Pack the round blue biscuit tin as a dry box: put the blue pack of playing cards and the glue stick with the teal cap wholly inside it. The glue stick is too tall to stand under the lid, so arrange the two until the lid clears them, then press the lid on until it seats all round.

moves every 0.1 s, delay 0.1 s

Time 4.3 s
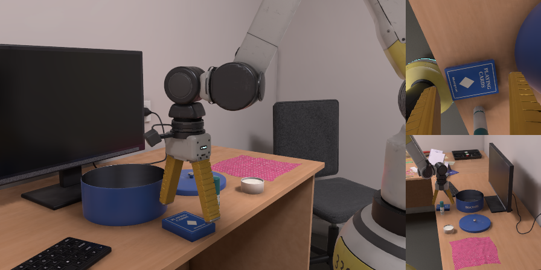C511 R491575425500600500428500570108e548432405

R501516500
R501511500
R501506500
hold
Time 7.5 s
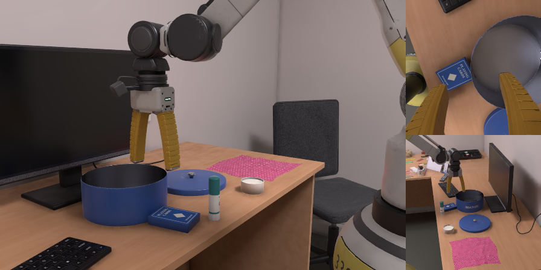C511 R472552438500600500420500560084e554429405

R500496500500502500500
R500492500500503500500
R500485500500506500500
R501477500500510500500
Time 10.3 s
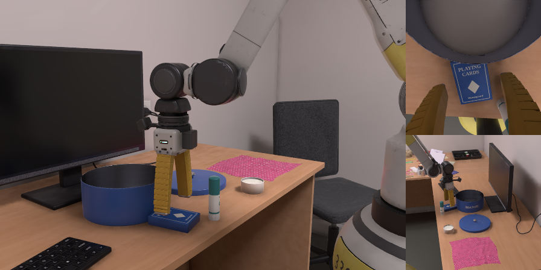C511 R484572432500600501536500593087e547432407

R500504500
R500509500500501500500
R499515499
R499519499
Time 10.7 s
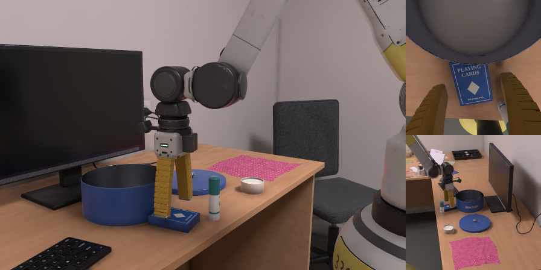C511 R484576432500600501536500593087e545434408

R499517499
R500512500
R500506500
hold
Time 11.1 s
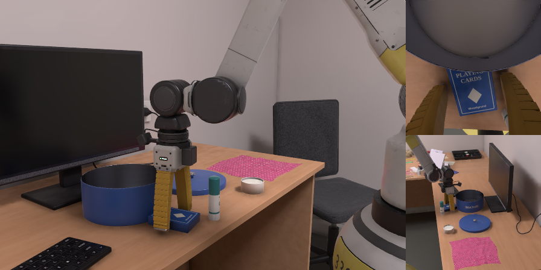C511 R483581432500600501536500593087e540437410

R500500500
R500500500499500500472
hold
R500500500500500500500
hold
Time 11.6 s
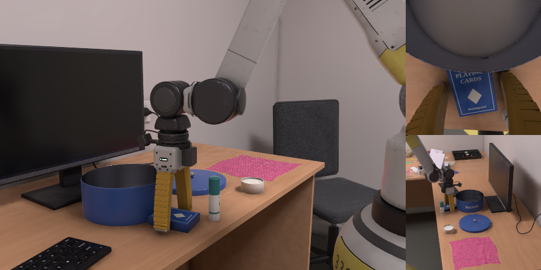C511 R483581432500600500536500593074e540438410

hold
hold
R500500500500500500493
R500500500500500500504
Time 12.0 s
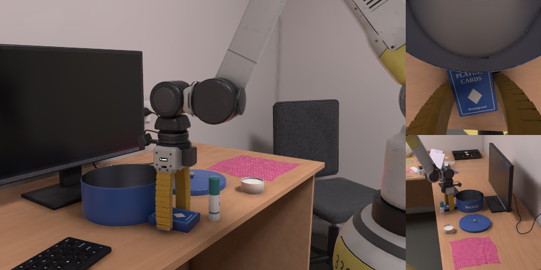C511 R483581432500600500536500593064e540438410

hold
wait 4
R500496499
R501490498
R503481497
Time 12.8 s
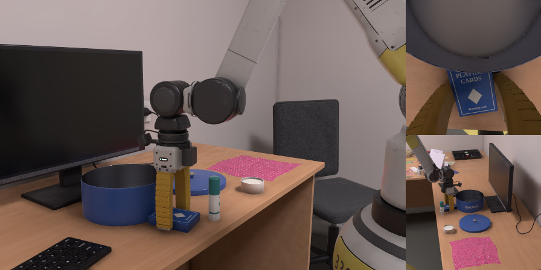C511 R483580432500600500536500593064e542436409

R503472496
R502464497500498500500
R498459499500496500500
R492460504500493500500
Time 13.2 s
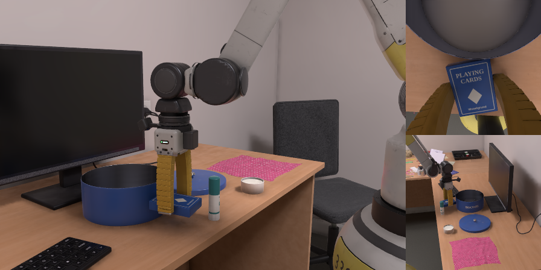C511 R484568431500600500535500594064e553429404

R485465509500490500500
R476470516500486501500
R470474520500483501500
R467477523500482501500
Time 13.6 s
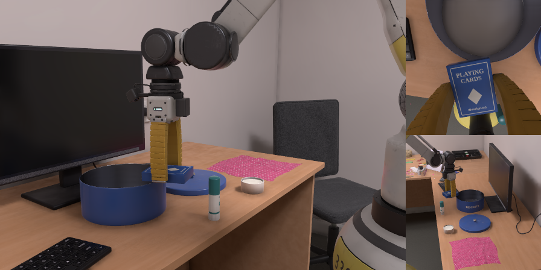C511 R477554435500600500519500598064e556428404

R466479524501481500500
R467480524501481501500
R467482524501481501500
R471490521500481501500
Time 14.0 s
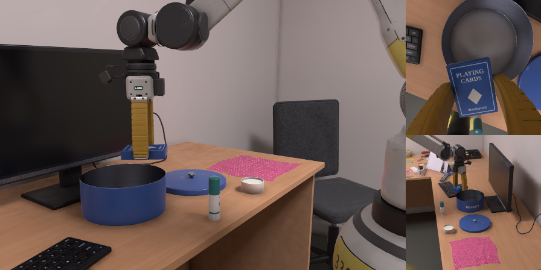C511 R463545445500600500492500600064e550431408

R476500517500481501500
R482511513501481501500
R488520509501483501500
R494525504500486500500
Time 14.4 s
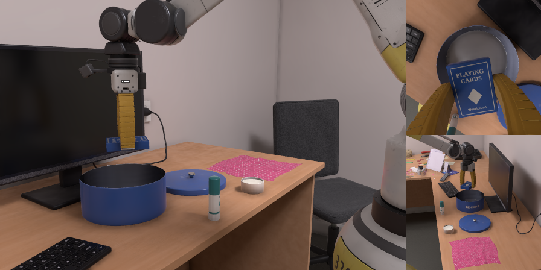C511 R454546451500600500465500594064e543436411

R498524501500488500500
R500519500500491500500
R500512500500495500500
R500505500500498500500
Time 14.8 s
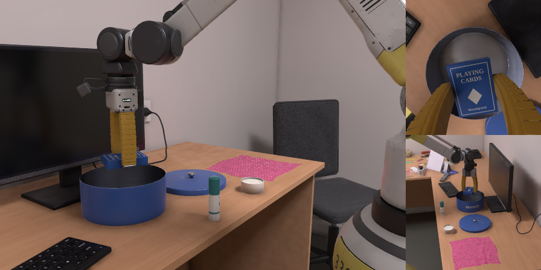C511 R453555452500600500451500587064e539439413

hold
hold
hold
R499508500
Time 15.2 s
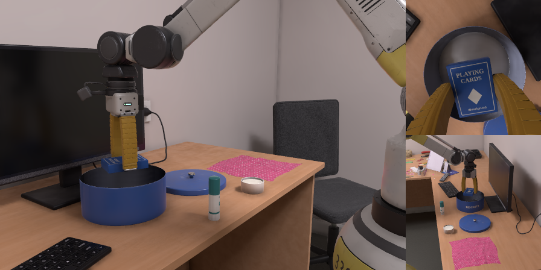C511 R453556452500600500450500587064e539439413

R499518500
R498533501
R499543501
R499544501
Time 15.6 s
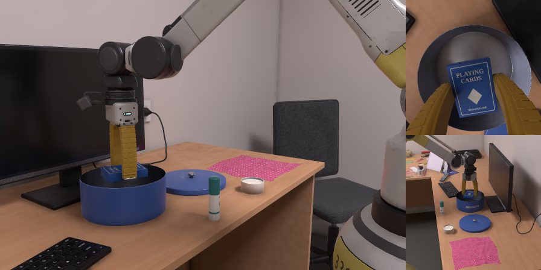C511 R452566452500600500450500587064e533445416

R499538501
R499525501
R500513500500500500515
R500504500
